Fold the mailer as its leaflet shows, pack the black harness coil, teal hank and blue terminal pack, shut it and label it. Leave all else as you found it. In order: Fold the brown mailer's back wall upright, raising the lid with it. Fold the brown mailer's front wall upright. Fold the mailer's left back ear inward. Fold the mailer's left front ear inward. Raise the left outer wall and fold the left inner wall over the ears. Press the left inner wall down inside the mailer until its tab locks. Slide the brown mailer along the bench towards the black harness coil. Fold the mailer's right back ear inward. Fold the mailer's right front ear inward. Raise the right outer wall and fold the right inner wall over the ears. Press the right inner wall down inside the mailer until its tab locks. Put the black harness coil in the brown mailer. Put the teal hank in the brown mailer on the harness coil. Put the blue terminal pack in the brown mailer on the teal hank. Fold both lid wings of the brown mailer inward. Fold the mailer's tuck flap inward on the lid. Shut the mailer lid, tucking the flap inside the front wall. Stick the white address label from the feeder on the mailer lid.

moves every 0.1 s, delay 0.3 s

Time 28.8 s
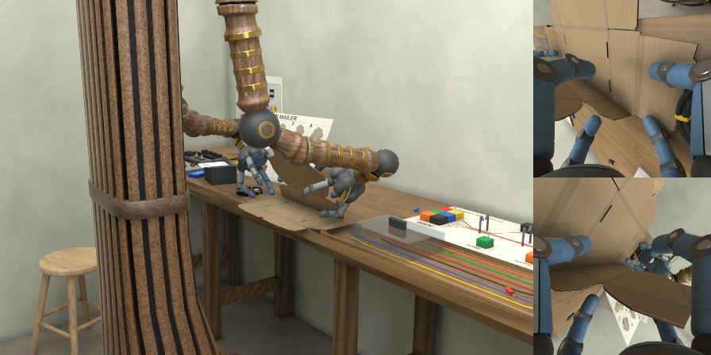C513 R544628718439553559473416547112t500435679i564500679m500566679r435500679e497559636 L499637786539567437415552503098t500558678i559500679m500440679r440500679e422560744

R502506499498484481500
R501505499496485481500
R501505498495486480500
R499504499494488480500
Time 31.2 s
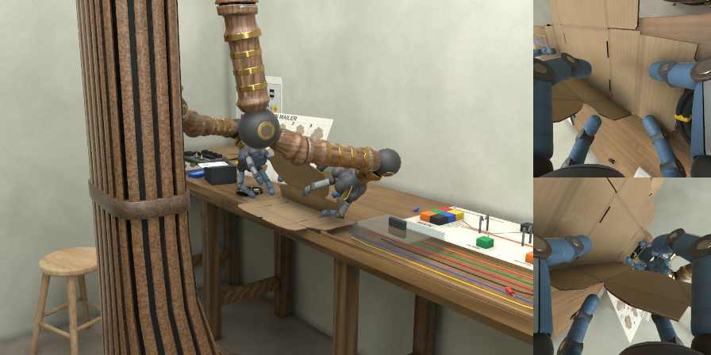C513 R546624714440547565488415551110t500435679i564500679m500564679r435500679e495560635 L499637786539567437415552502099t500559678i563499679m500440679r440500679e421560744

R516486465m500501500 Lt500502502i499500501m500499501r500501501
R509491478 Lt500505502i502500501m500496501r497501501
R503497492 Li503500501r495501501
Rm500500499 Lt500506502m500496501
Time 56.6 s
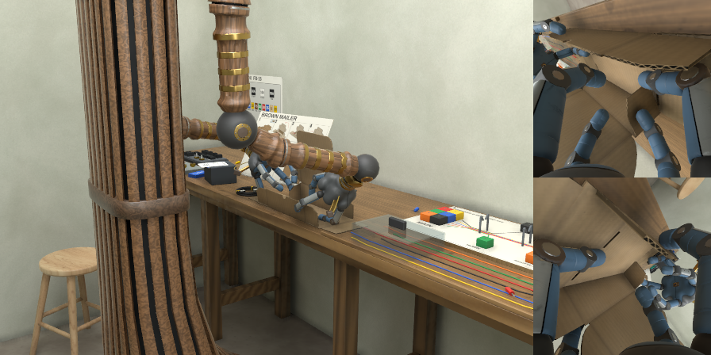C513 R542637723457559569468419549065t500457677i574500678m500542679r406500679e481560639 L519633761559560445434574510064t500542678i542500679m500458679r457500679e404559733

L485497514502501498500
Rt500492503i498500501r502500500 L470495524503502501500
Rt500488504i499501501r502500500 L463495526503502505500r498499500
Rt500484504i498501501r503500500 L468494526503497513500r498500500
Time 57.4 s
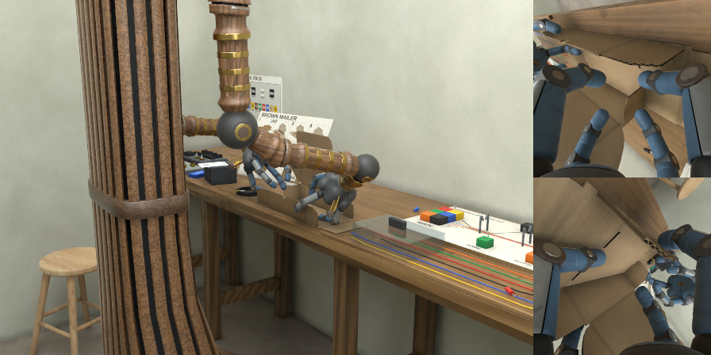C513 R542637723456559568468419549065t500458677i573501680m500542679r407500679e482560639 L507631773551571452421561507064t500542678i542500679m500458678r458499679e402559732

L467511524507486526500
L464515509505487520500
L465515492503488514500
L481510481501492508500
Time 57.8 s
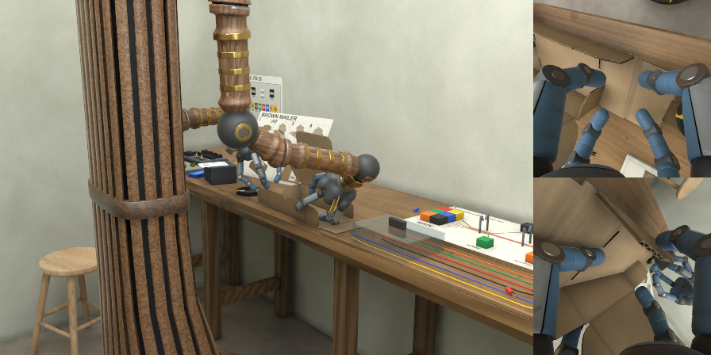C513 R542637723456558568468419549066t500457677i570500679m500542679r407499679e482560639 L494634784527590467404526491064t500542678i542500679m500458678r458500679e404559733

L502505478
L519502490501503499500
L528500503502507498500
L533498506502511497500
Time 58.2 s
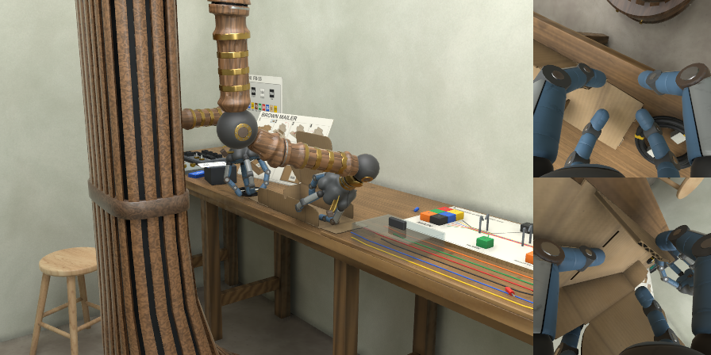C513 R542637723456558569468419549066t500456677i570499679m500542679r407499679e482560639 L487639778519594471403513480064t500542678i542500679m500458678r458500679e397558729

L534498503503514496500
L533498496503514496500
L532498488503513496500i501498500
L527499481502509497500
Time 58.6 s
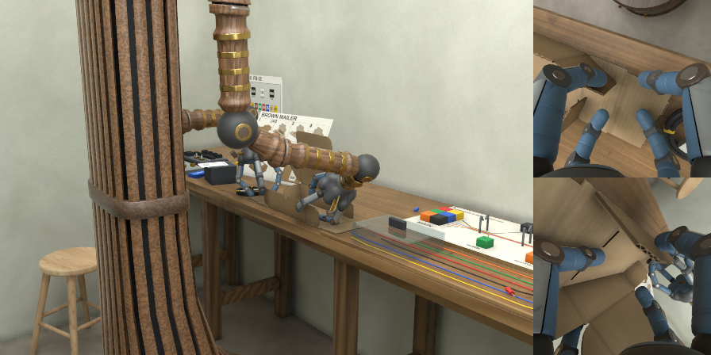C513 R542637723456558568468419549066t500456677i569499679m500542679r407499679e482560639 L502639780519594471402519499064t500542678i541502678m500458678r458500679e407560734

L523499475501505498500i502497501
L516499470501502499500
L510498467i503498501m501498501
L505491476
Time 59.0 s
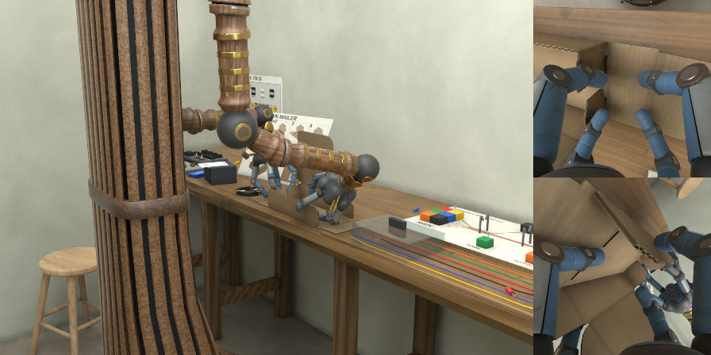C513 R542637723456558568468419549066t500456677i568499679m500542679r407499679e482560639 L513639771519594471403523511063t500542678i541500678m499459678r458500679e412560736

L502482489
L501474500i502501500
L500471507
L500481507i500501500
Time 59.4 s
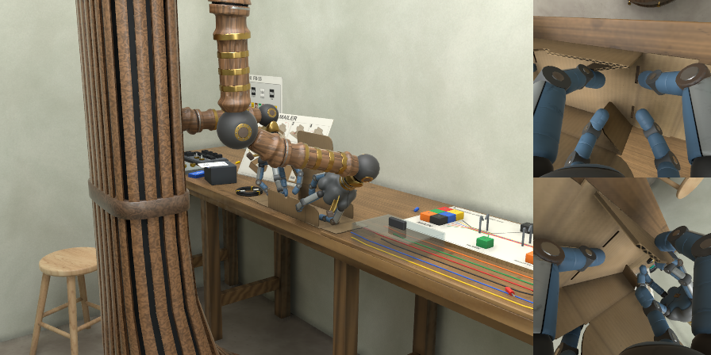C513 R542637723456558569468419549066t500456677i569499679m500542679r408499679e482560639 L515633762519594472403523511065t500542678i543498679m500458679r458500679e409560735

L500494502i499501500
hold
hold
hold
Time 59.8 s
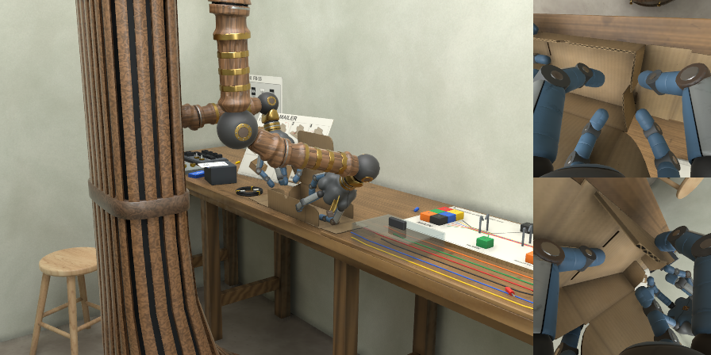C513 R542637723456558569468419549066t500456677i569499679m500542679r408499679e482560639 L515626765519594472403523511065t500542678i543500679m500458679r458500679e410560735

hold
hold
L482499506509500494500i499500500m500502500r501500500
L465497512517500489500i498500499m500502499e442491474
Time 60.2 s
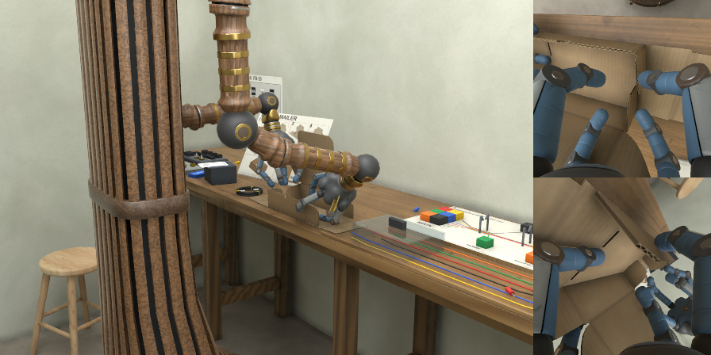C513 R542637723456558569468419549066t500456677i569499679m500542679r408499679e482560639 L515626765519594472403523511065t500542678i543500679m500458679r458500679e410560735

L457496511520500488500t500494499i490500497m500510497r509500497e433484467
L459498511520499487500t500499500i498500500m500502500r502500500
L462500511520499487500t500499500i498500500m500502500r503500500
R499503500 L465504509520498487500t500494498i491500497m500509497r510500497
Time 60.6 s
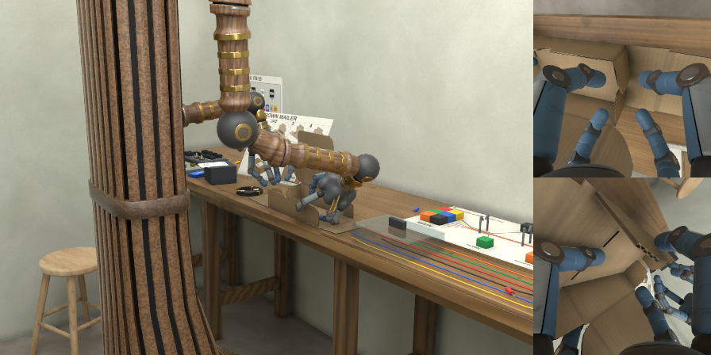C513 R542637723456558569468419549066t500456677i569499679m500542679r407499679e481560639 L503625770531595490407532517060t500541678i540500678m500461678r460500678e390556727

R499501500 L467507507521497486500t500501500i500500501m499500500r500499500
R500499500500500503500 L471510504520495486500t500497499i495500498m500505498r505500498
R502496501498500505500 L475514500519495485500t500502501i506500502m500494502r494500502
R504495501496500507500 L479516498518495485500m500495502
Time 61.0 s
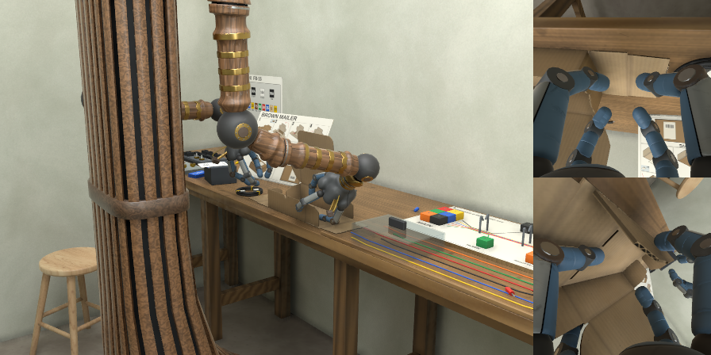C513 R542636723456558569468419549069t500453678i569497679m500542679r408497679e481560639 L487627776551583522415545527052t500538677i534500677m500466677r466500677e364544715

R506494502494500509500t500502500i502505500r499504500 L482517497517494486500t500502501i505500502r495500502
R507494503494500510500t500509498i503508499r497506500 L486518498516494488500t500501501
R507494503494500510500t500516496i502509499r496507499 L496516502512496491500
R505494503495500508500t500506498i499507498 L506513507506498495500
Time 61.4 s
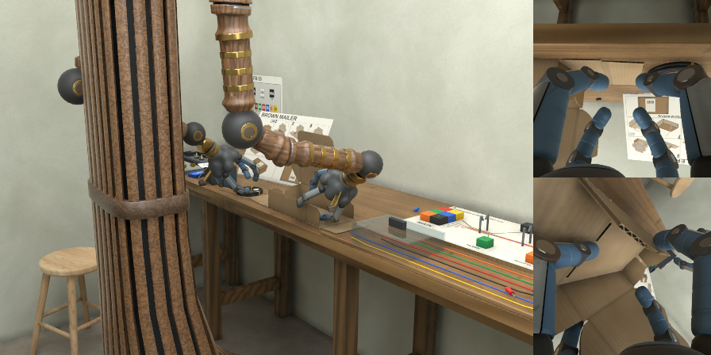C513 R543633724450558564477419554075t500447680i571499679m500542679r407500679e488560638 L479633777564562546423555533057t500539678i538500679m500462679r462500679e359535698

R504495502496500506500t500497501i494501499r505501500 L514510512502499498500
R501496502498500504500t500493502i490494500r509496501 L517506514
R500497501499500502500 L519502515
L519500513
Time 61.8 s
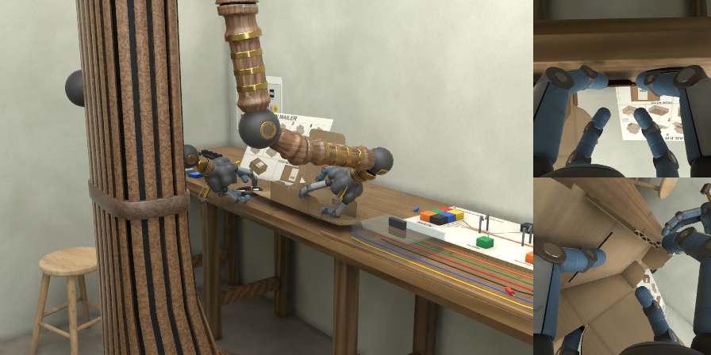C513 R546631725443556560486421560068t500454678i573506678m500542679r403504678e497559636 L484638781567553552427557536058t500539679i539500679m500462679r462500679e369539692

R498501498502500498500 L516498511
R497503497503500496500 L511496509500500499500
R495506497505500493500 L504493506499501498500
R493508496506500490500 L499491504498501498500
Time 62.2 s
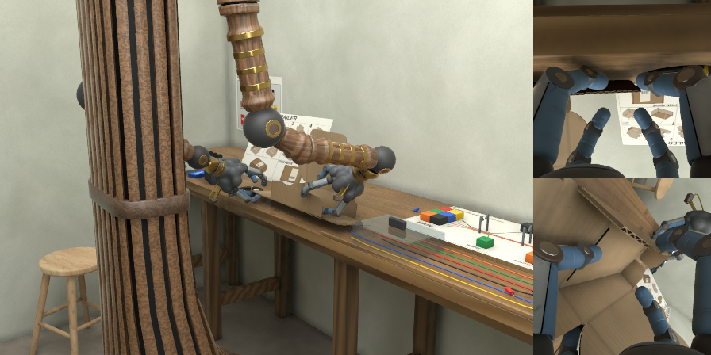C513 R545631725443556561486421559071t500451679i570500678m500542679r405501678e498559636 L491638786567553552426557536058t500539679i539500679m500462679r462500679e375543696

R491509495507500490500 L497490502498501498500
R492510496507500490500 L497489502499501497500
R494510497505500492500 L498489501499501497500i498500500
R496509497503500495500t500496501i501499501r504497502 L497490501499501498500
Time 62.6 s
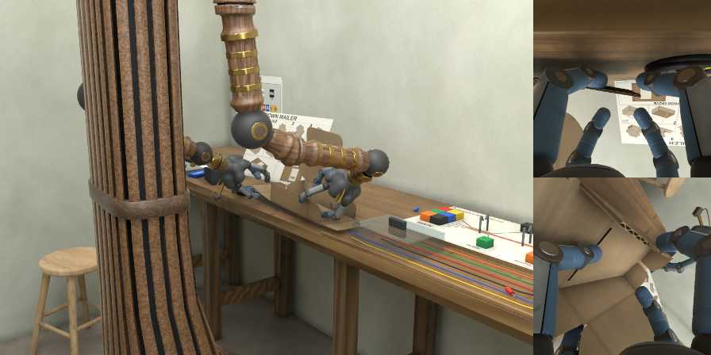C513 R543634723452557567474418551071t500451679i569501678m500542679r406502678e488560638 L492634788569552550429560536058t500539679i540501679m500462679r462500679e371543701

R497508499t500490503i502498501r509494503 L497490502499501498500i497498499
R498507500t500482505i501497501r511491503 L498490502499501497500
Rt500476505i497496500r514490502 L499494501
R498505500t500475505i493497499r514491502 Li496497499
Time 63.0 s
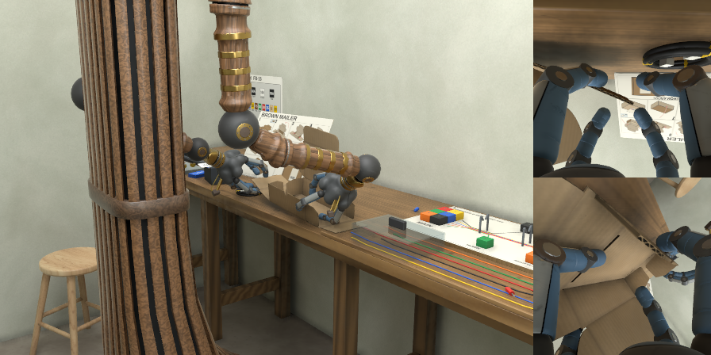C513 R542637723456557569468418548064t500459676i572501679m500542679r401502678e482560639 L491630788571551548431563536058t500539679i541502680m500462679r462500679e366542705

Rt500474505i491499499r514495502
Li497497499
hold
hold
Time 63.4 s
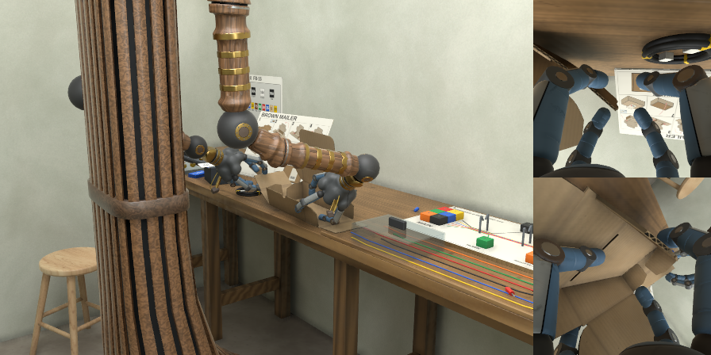C513 R542637723456558569468419548066t500456677i572498679m500542679r404496679e482560639 L490629789573550548432564536058t500539679i538501679m500462679r462500679e364542706

hold
L503491497493501495500t500497500i496499500m500503500r503500500
L505483495487502490500t500497499i497500499m500504499r504500499
L507482494486503491500t500492497i488500496m500512496r512500496
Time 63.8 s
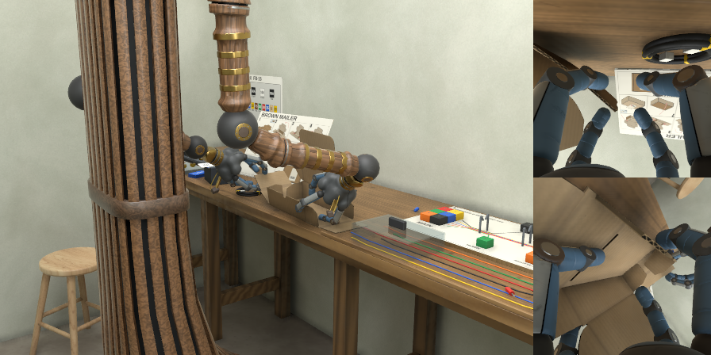C513 R542637723456558569468419548066t500456677i571498679m500542679r404496679e482560639 L491628789573550547433566535058t500539679i538500679m500462679r462500679e364542706

L510484494487505495500t500487494i481498491m500520491r519500491e478494545
L513486492487508499500i482496492m499519491e482494551
L514489491487510501500t500495498i491494496m500512495r507500497e487494554
L515491491487510504500t500503503i502491503m500504500r495500504e495496553
